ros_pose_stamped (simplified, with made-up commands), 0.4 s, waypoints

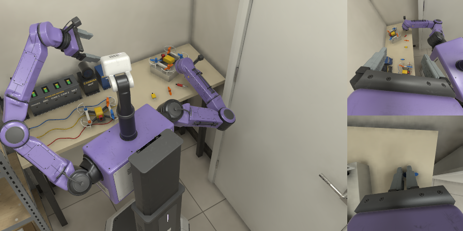R 253 -651 28, 5 -63 -78, -100 -7 -1, 13. L 306 -63 512, -6 -78 -63, -86 36 -37, 94. Base. Camera -637 470 1318, 46 -48 -75, -71 -71 2
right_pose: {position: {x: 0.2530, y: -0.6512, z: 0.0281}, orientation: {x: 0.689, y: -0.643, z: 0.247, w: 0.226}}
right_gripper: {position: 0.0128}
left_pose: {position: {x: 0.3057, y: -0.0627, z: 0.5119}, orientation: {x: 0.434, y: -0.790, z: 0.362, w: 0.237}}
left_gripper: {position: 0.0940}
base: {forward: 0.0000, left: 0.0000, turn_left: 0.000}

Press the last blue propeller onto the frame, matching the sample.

right_pose: {position: {x: 0.2652, y: -0.6339, z: 0.1013}, orientation: {x: 0.710, y: -0.619, z: 0.253, w: 0.219}}
right_gripper: {position: 0.0000}
left_pose: {position: {x: 0.3057, y: -0.0624, z: 0.5119}, orientation: {x: 0.434, y: -0.790, z: 0.362, w: 0.237}}
